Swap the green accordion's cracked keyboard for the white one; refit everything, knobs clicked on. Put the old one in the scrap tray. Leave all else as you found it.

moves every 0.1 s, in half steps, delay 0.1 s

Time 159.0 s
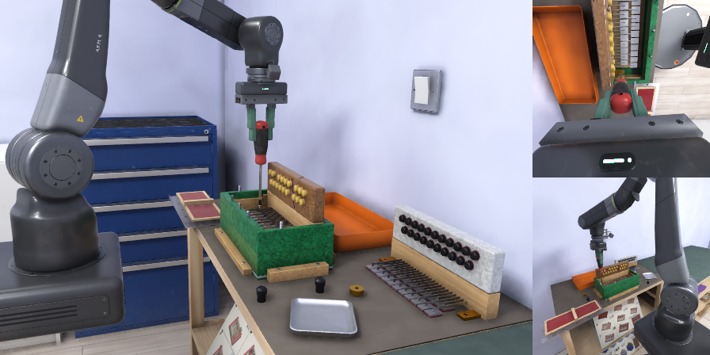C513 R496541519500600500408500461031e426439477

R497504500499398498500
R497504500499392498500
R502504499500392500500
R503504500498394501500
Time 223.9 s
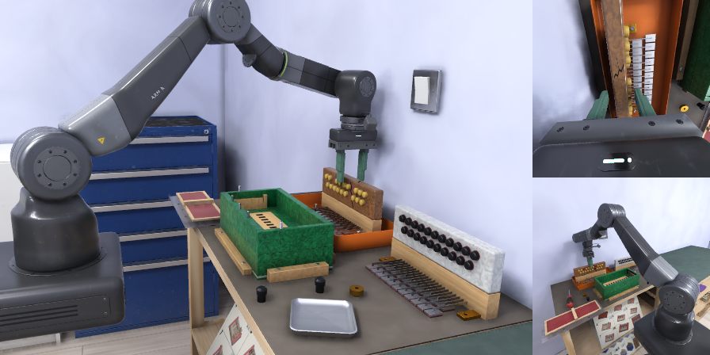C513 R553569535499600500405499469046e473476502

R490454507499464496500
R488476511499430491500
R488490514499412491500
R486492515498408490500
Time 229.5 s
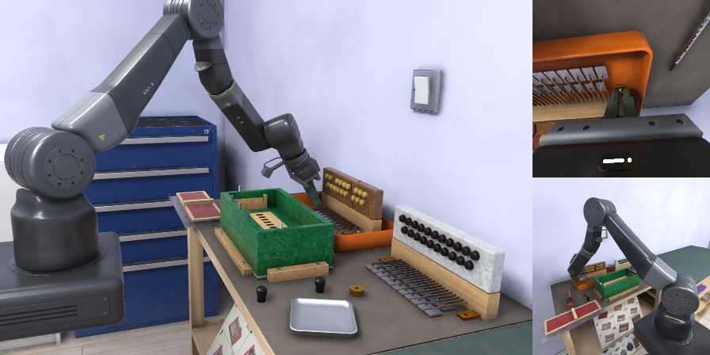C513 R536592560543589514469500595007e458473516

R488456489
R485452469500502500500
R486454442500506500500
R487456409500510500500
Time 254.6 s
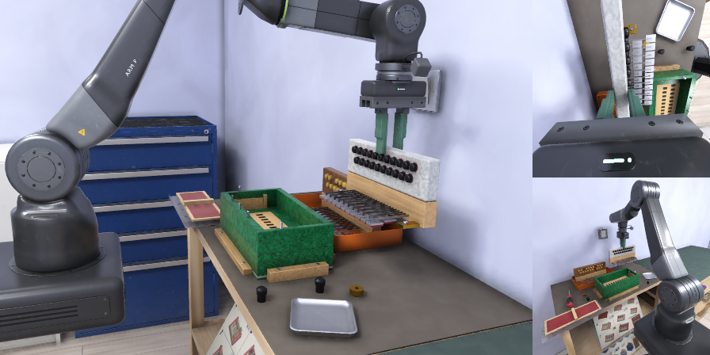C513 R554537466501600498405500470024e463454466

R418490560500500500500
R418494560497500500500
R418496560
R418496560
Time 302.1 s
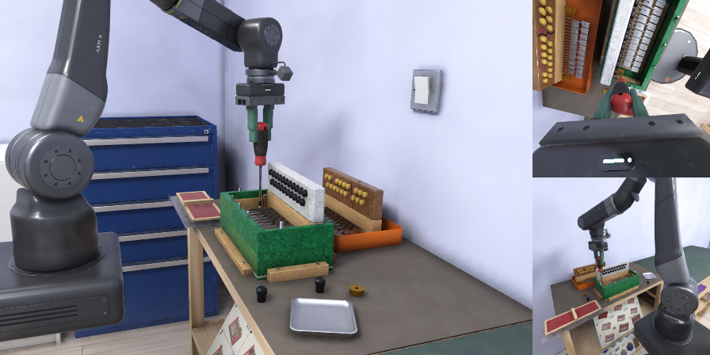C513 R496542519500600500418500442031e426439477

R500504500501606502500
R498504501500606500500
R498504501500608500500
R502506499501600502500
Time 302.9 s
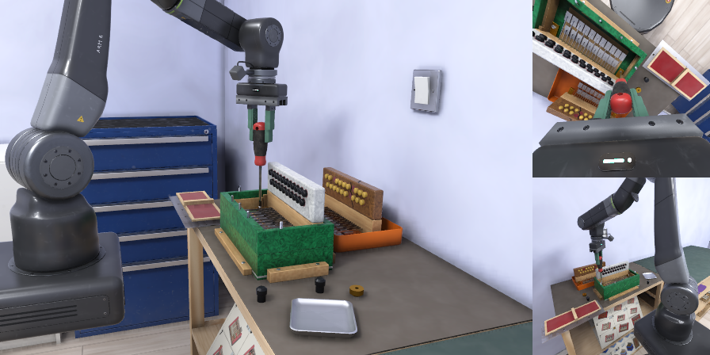C513 R496542520500600500415500553031e427439477

R499496498
R500488497501494502500
R497486500500456500500
R497492500500416500500
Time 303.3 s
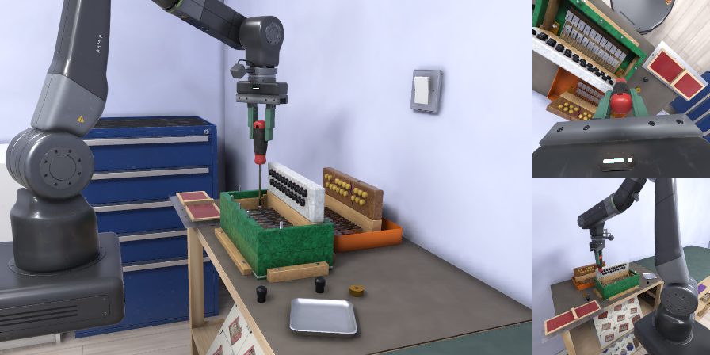C513 R496541520499600500415499552031e426439477

R497498500500398500500
R495500496502396499500
R495498496502396499500
R498498497500394500500
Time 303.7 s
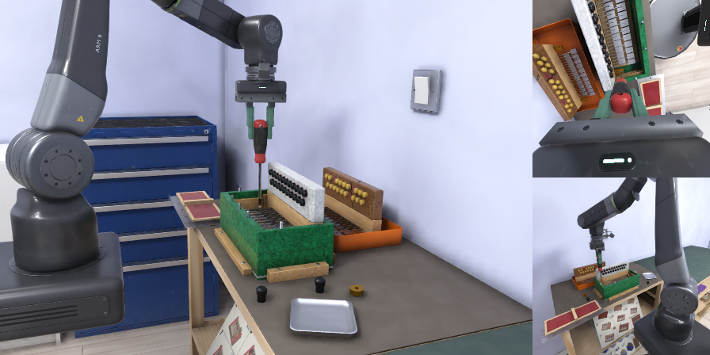C513 R495540520500600500403500474031e425439476

R498498497500394500500
R498498497500396500500
R498498497500396500500
R500500497500394500500
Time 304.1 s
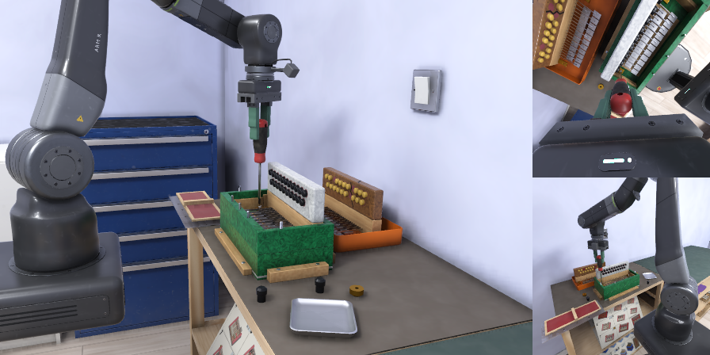C513 R495540519500600500452500413031e425439476

R500500497500394500500
R500498497500396500500
R500498497500396500500
R500498497500394500500
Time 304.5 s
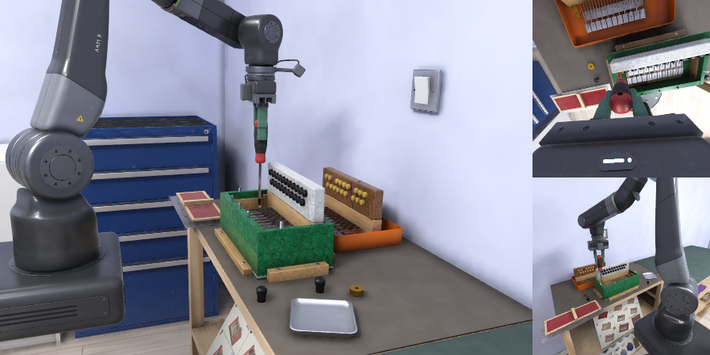C513 R496540519500600500529500404031e425439476

R500498500500394500500
R499498496502396499500
R499500496502396499500
R502498499500394500500
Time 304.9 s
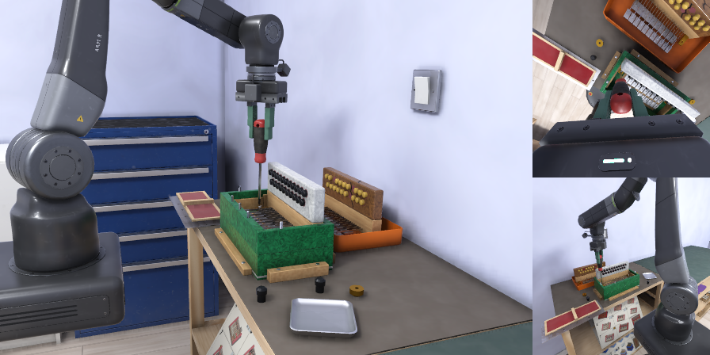C513 R496540519500600501589501455031e426439476

R503498500500394500500
R499498498502394499500
R499498498502396499500
R497498502499396498500
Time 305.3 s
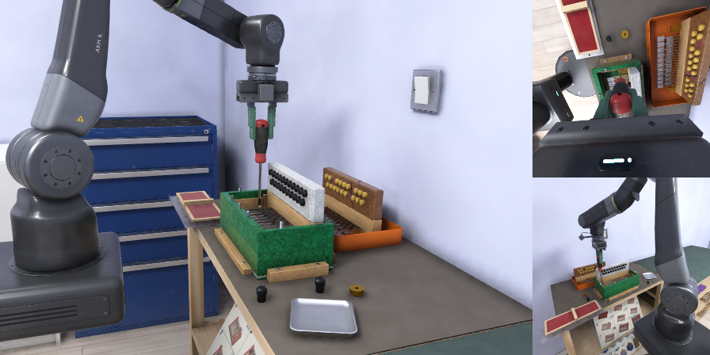C513 R496540519500600501594500533031e426439476

R498500504499394498500
R500500503500402500500
R501508494503440500500
R497514495502486499500
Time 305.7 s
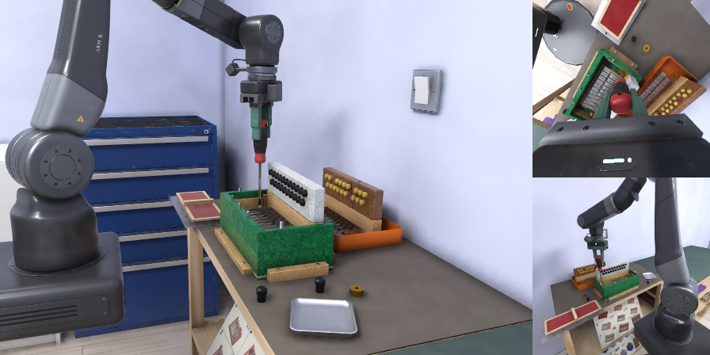C513 R496540520500600500548500588031e426439477

R499510498500540500500
R497506500498584501500
R500506497500604503500
R497506495501608502500
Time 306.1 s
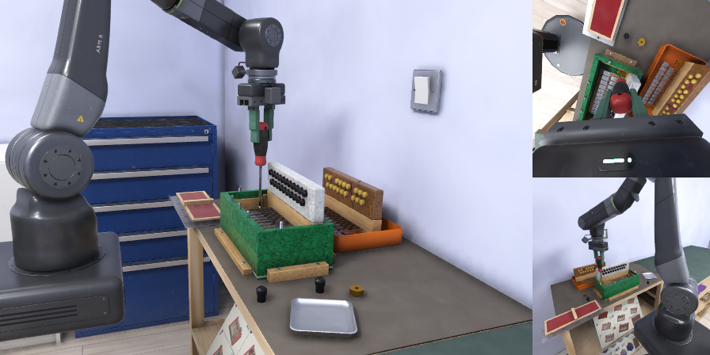C513 R496542519500600500571500571031e426439477

R495506496500608500500
R496506501498606501500
R497506500500606503500
R497506500500608503500
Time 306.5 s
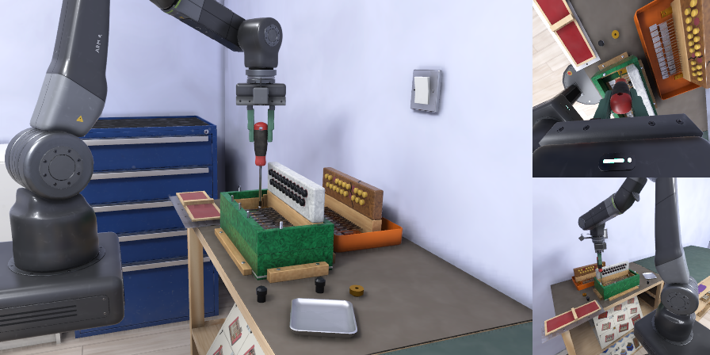C513 R496542519501600500599499488031e426439477

R495506496501608502500
R496504498501606502500
R496504498501606502500
R498504501500608503500
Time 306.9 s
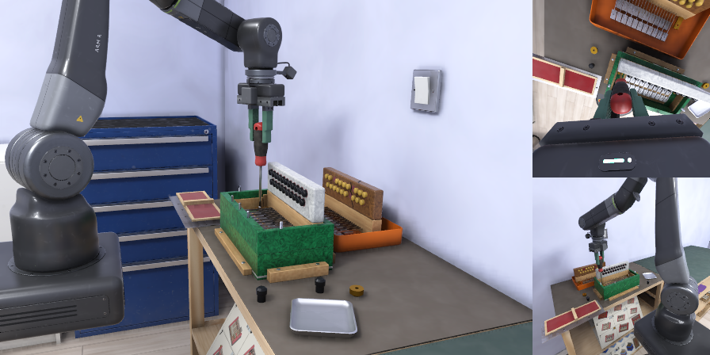C513 R496542519501600501561500421031e426439476

R498506501500608503500
R494506499501606502500
R497506500501606502500
R497506500501608502500
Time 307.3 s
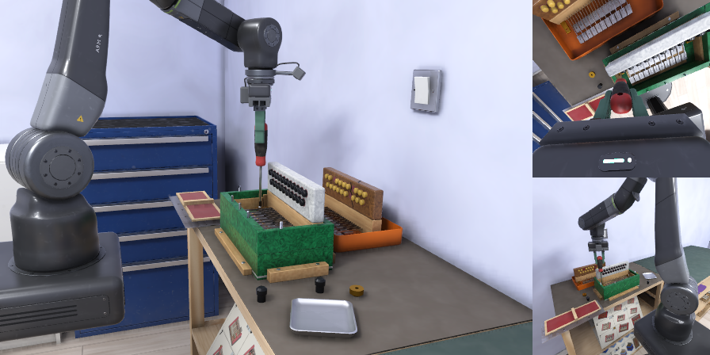C513 R495542519501600500485501401031e426439477

R497504500501608502500
R497504500501608502500
R500504503500606503500
R500504503500606503500
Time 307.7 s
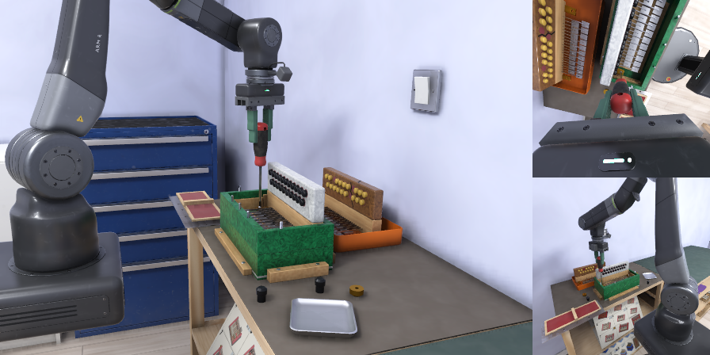C513 R496542519500600501418500442031e426439477

R497504502500608500500
R498504501500608500500
R502504499501606502500
R502504499501600502500
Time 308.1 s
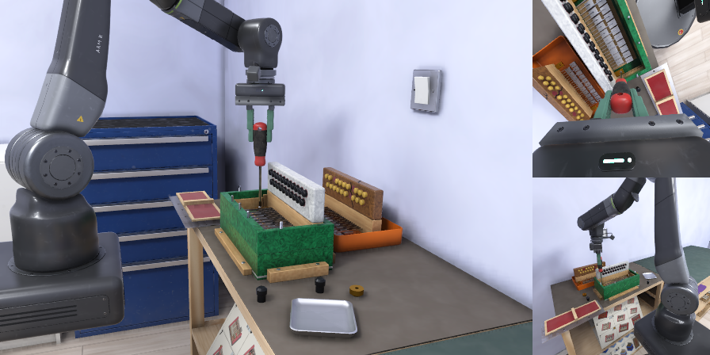C513 R496542520500600500402500519031e426439477

R498504501500564500500
hold
hold
R499504498
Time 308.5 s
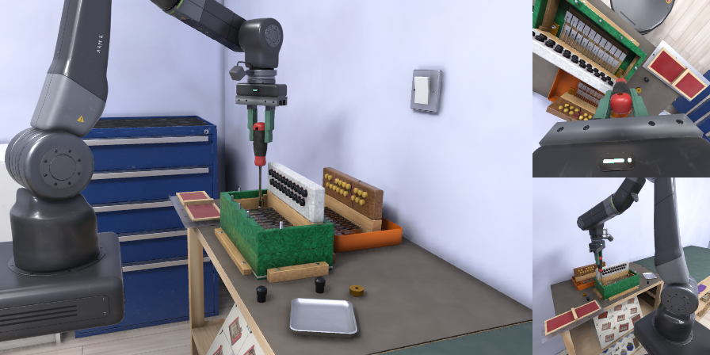C513 R496542520500600500415500553031e427439478

R499504496503500500500
R499504496503490500500
R497504500500480500500
R497504500500486500500
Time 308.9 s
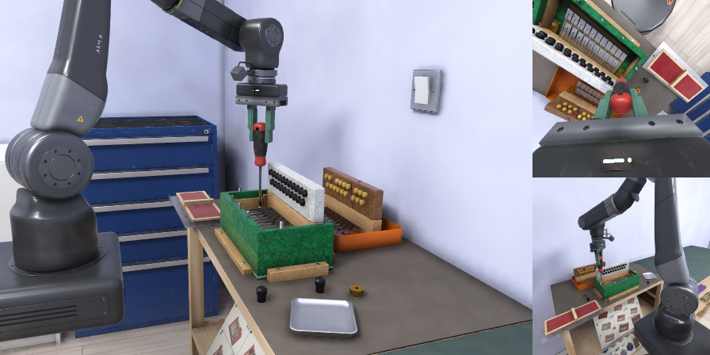C513 R496542519500600501413499548031e427439477

hold
R497504500500500500500
hold
hold
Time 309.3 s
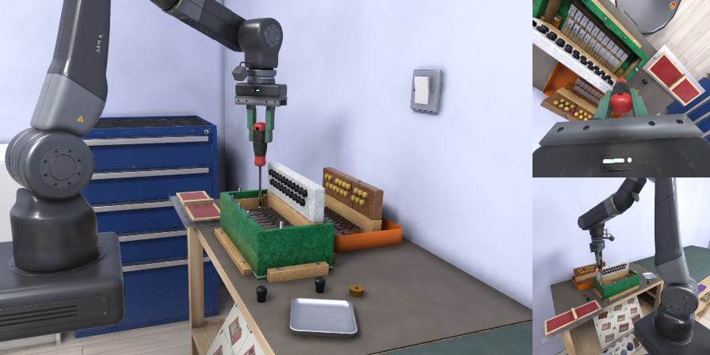C513 R496542520500600500410500545031e426439477

R499496498
R500488497501494502500
R497486500500456500500
R497494500500418500500
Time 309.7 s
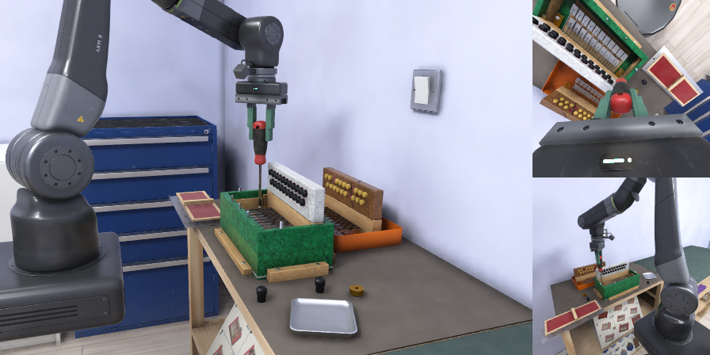C513 R496541520500600501408499539031e426439477

R497498500500400500500
R497498500500398500500
R497498500500398500500
R498498497500398500500
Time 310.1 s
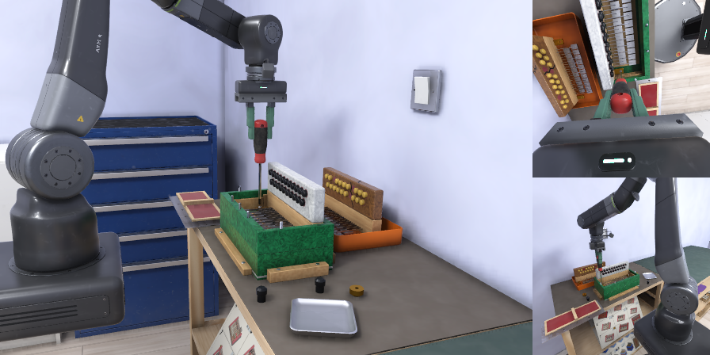C513 R496540520500600500403500475031e426439477

R498498497500398500500
R495498493502396499500
R500500497501396502500
R499498496500398500500
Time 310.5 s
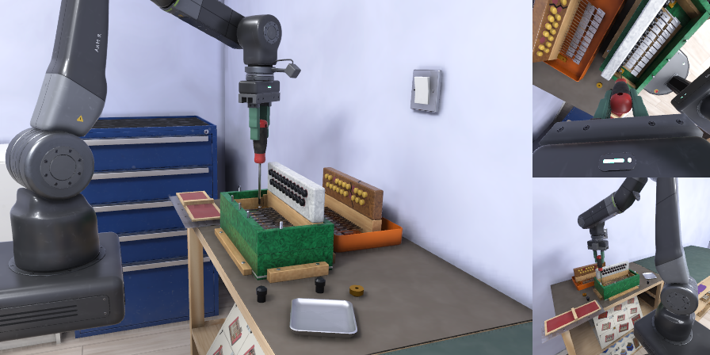C513 R495540519500600500458500409031e425439476

R500500497500398500500
R499498498500398500500
R500498497500398500500
R499498496502396499500
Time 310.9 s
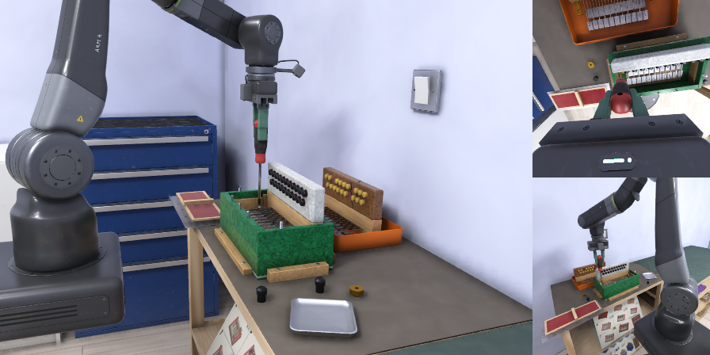C513 R496540519499600500534500406031e426439476

R499498496502396499500
R502498499500398500500
R502498499500398500500
R502500499500396500500
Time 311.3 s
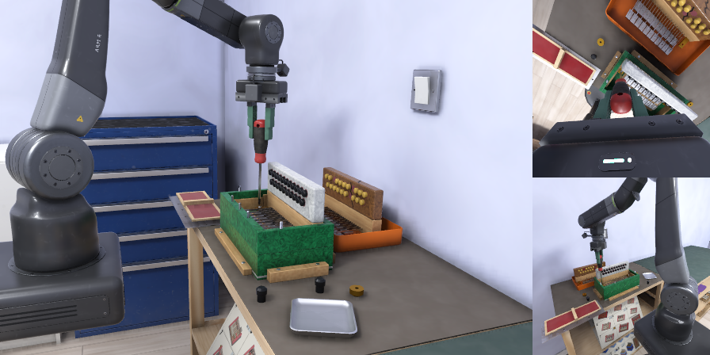C513 R496540519499600500591501458031e426439476

R497498500500396497500
R499498498502398499500
R500498500500398500500
R501500502500398500500
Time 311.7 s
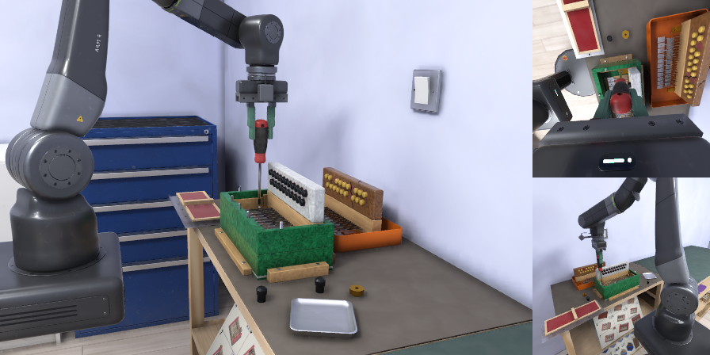C513 R496540519499600500594500534031e426439476

R499498498502398499500
R499500498502404499500
R500508500500440500500
R499516498500486500500
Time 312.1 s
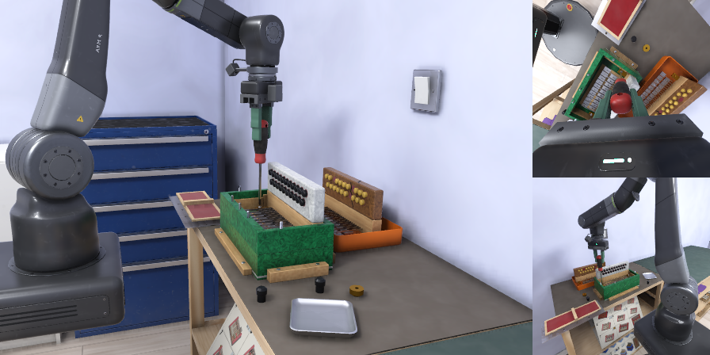C513 R496541519500600500548500588031e426439476

R499512498500536500500
R498506497500568500500
R496506498500550500500
R496506498500520500500
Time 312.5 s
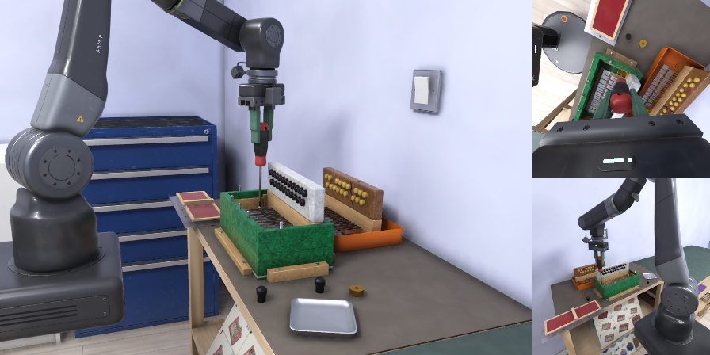C513 R496542519500600501570500572031e427439477

hold
hold
R497508500498546501500
R500508497500594503500
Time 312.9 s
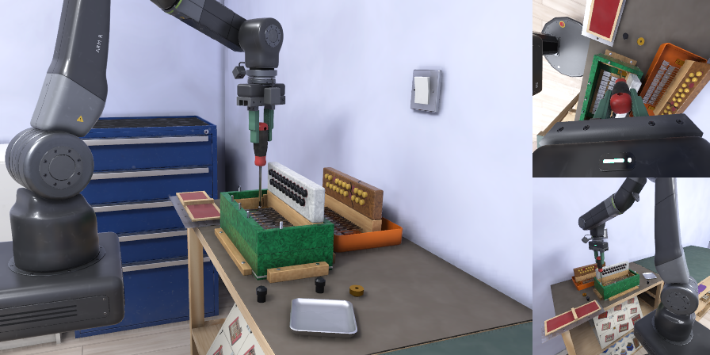C513 R496542519500600501572499569031e426439477

R500508497500610503500
R493508497500612500500
R493508497500612500500
R499508498500612503500
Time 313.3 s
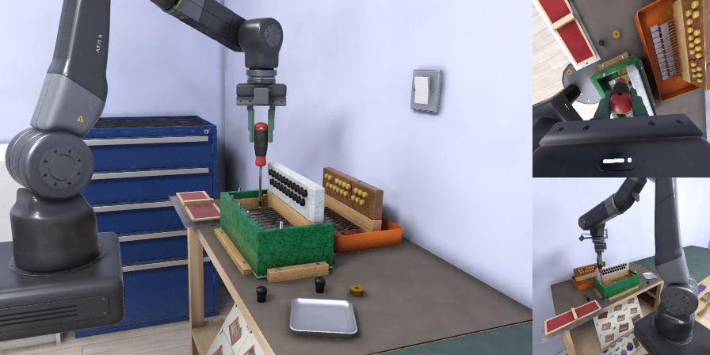C513 R496542519501600501599499490031e426439477

R497508500500612503500
R497508500500612503500
R496508498501612502500
R496508498501612502500
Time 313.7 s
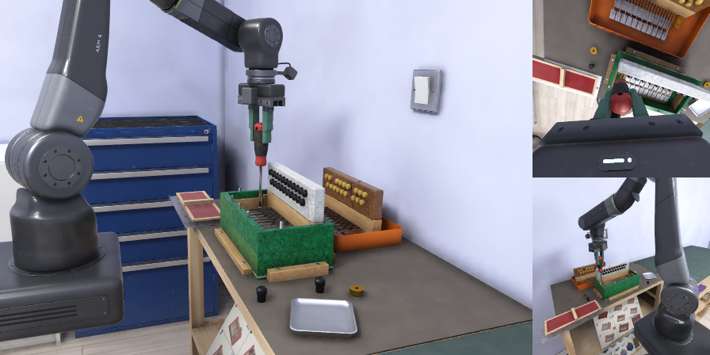C513 R496542519500600500559500419031e426439477

R493508500500612500500
R498508501500612503500
R500508503500612503500
R497508500501606502500
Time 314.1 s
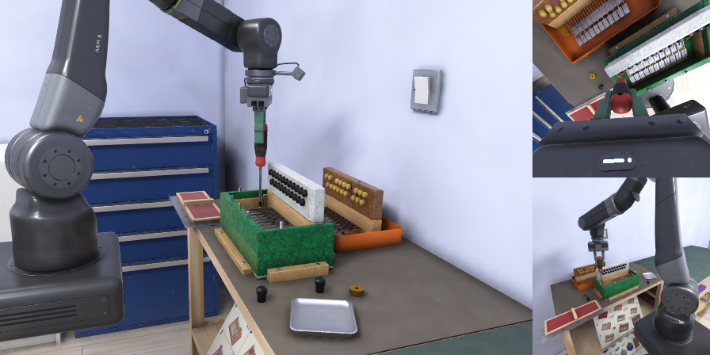C513 R496542519501600500490500400031e426439477

R496508501500582500500
R497508500501558502500
R497508500501546502500
R497508500501542502500
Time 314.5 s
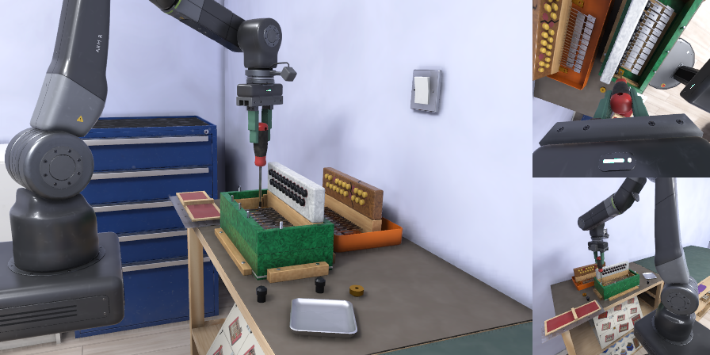C513 R496542519500600500432500427031e426439477

R499508498501532502500
R499508498501522502500
R499508498501518502500
R496508501500518500500
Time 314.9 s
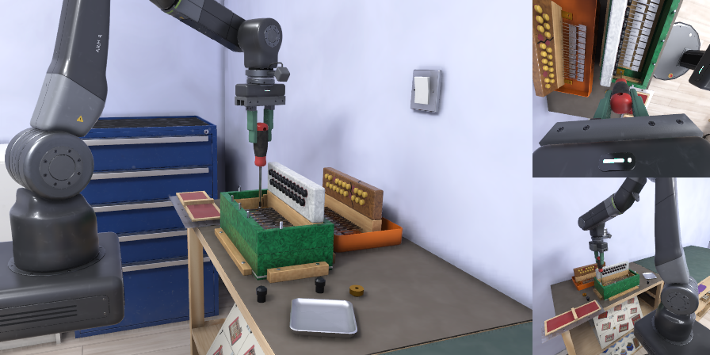C513 R496542519500600500419500441031e426439477

R496508501500518500500
R499508498501516502500
R499508498501516502500
R499508498501518502500
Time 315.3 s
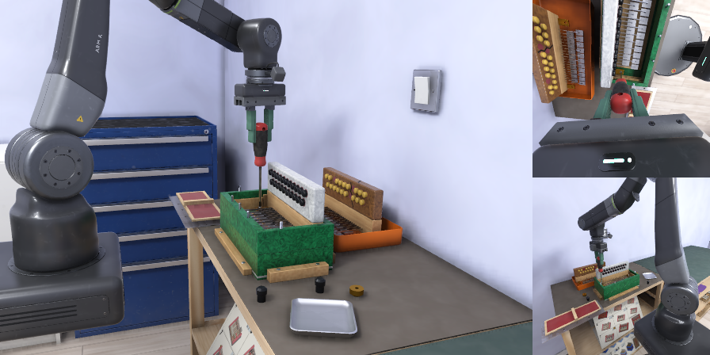C513 R496542519500600500413500450031e426439477

R499508498501518502500
R499508498501518502500
R496508501500518500500
R496508501500518500500
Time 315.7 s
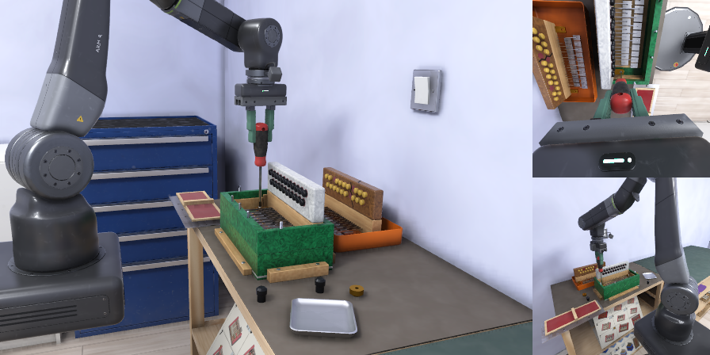C513 R496542519500600501409500459031e426439477

R499508498501516502500
R499508498501518502500
R499508498501518502500
R499508498501518502500
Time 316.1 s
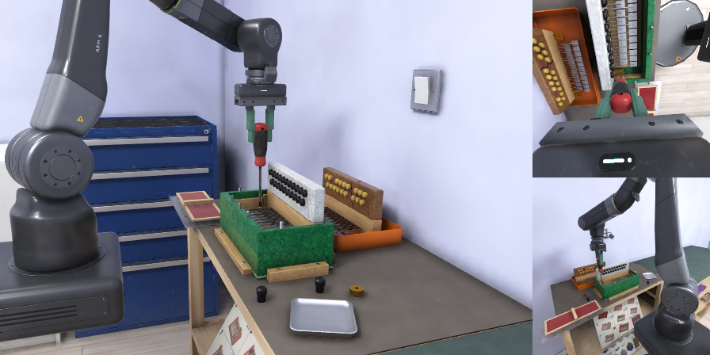C513 R495542519500600500405501469031e426439477

R501508502500518503500
R498508504498520501500
R497508500500530500500
R500498500500498500500
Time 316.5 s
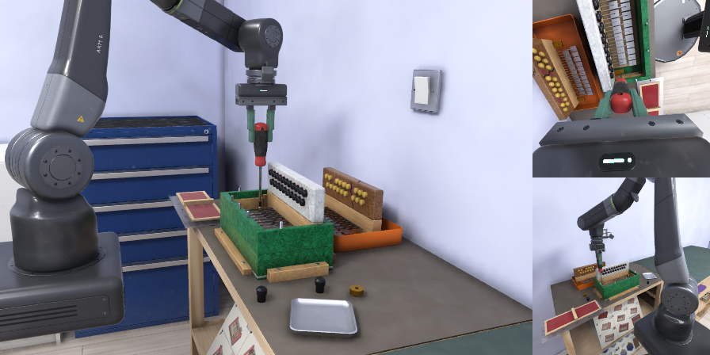C513 R496542520500600499402500480031e427439477

hold
R500500500
hold
hold
hold
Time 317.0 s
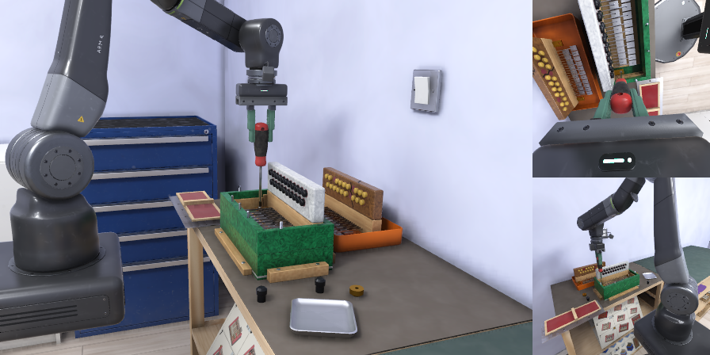C513 R496542520500600499403500477031e427439478

R498498497502496499500
R498498497502490499500
R500498500500492500500
R500496500
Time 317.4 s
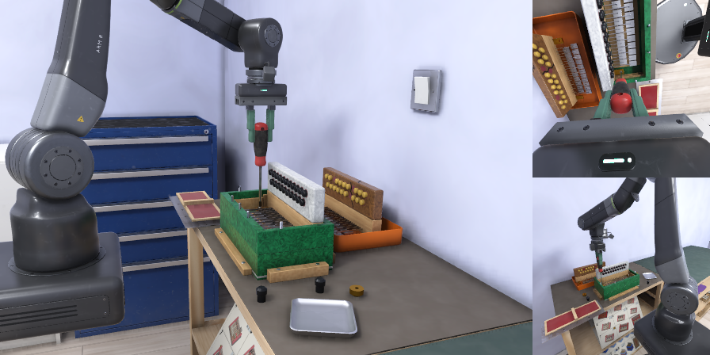C513 R496542520500600500404500473031e426439477

R500494500
R499492498
R499494498
hold
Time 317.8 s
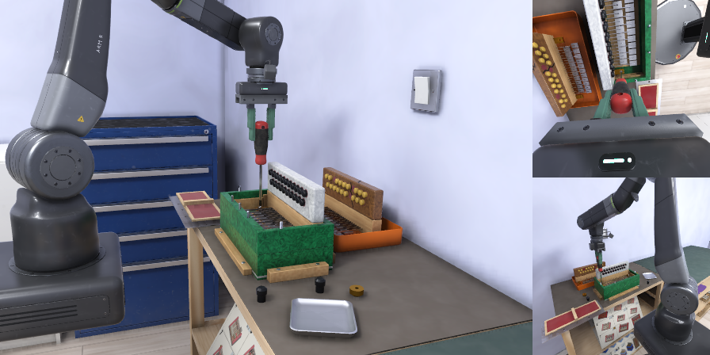C513 R496541520500600500404500472031e426439477

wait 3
R496498498
hold
hold
R499500498
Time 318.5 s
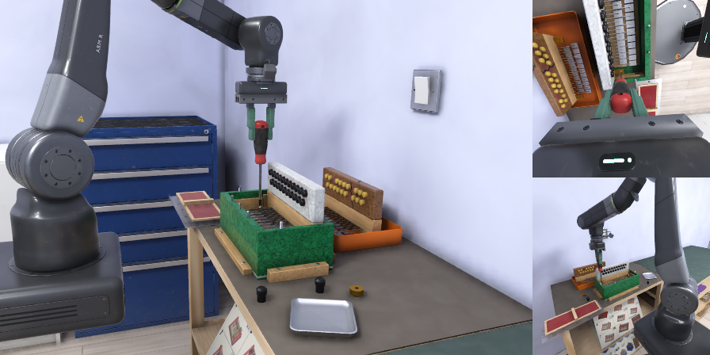C513 R496541520500600500404500472031e426439477

hold
hold
R499474498
R498450497500496500500
R498448490500480500500
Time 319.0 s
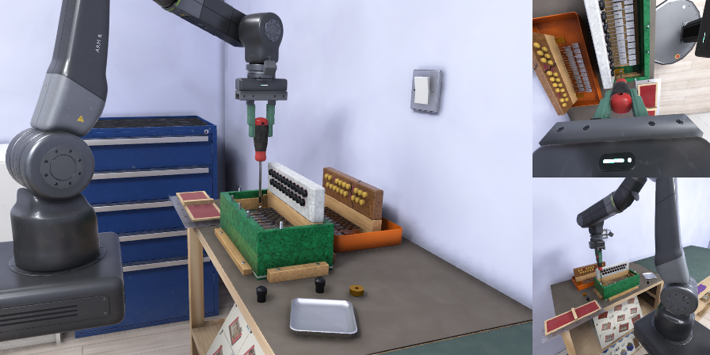C513 R496539520500600499404500472031e425439476

R495460479500460500500
R491476467500436500500
R489488456500416500500
R491492453500408500500
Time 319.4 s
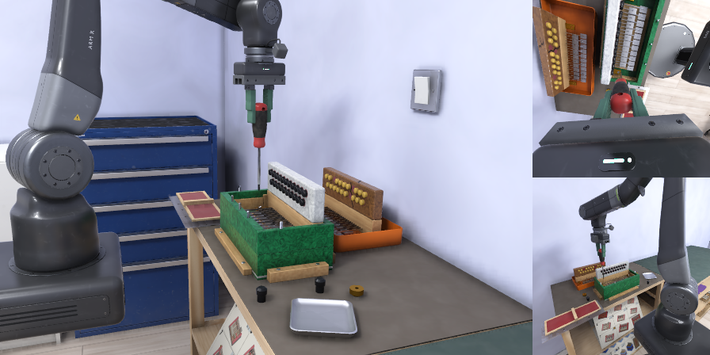C513 R495530515500600500422500438031e421437472

R490492451500406500500
R493494451500406500500
R495494452500404500500
R500494451500404500500
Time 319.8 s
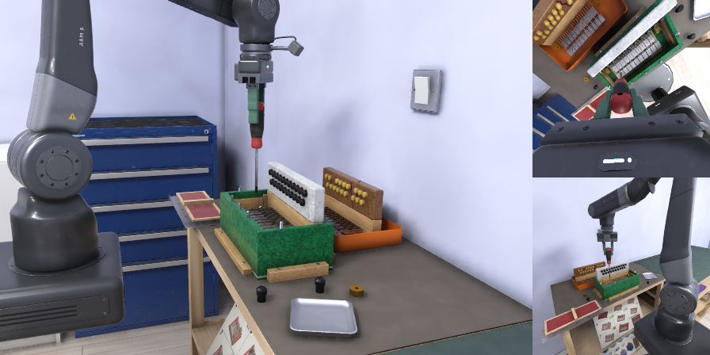C513 R493529504500600500482500402031e417435466

R499496454499406498500
R503498456499406498500
R509498454500404500500
R511498453500404500500
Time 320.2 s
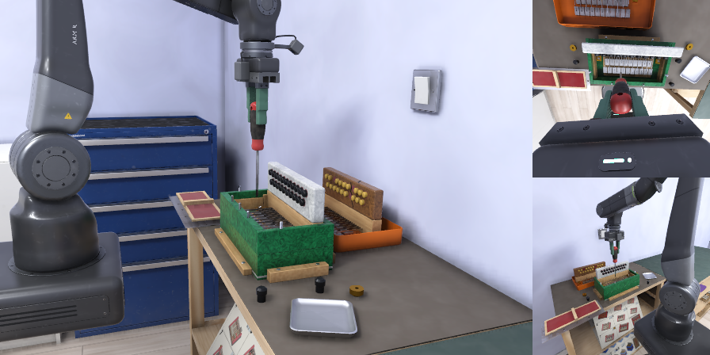C513 R494528494501600501552500414031e414435462

R511498456499406498500
R512498458499406498500
R514498458499404498500
R522500458500404500500
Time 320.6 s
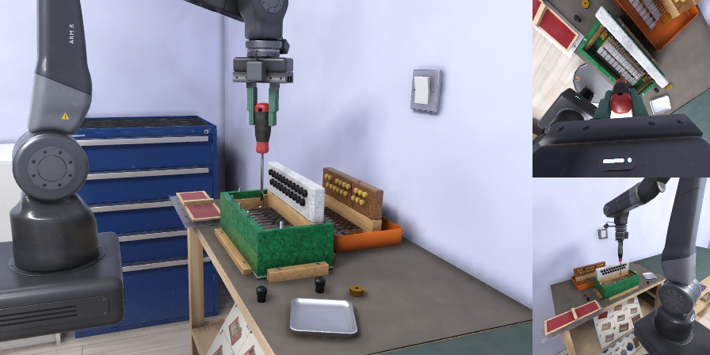C513 R497528484500600501595500470031e414435461

R523500459500404500500
R524500461499406498500
R528498463499406498500
R529498465499404498500
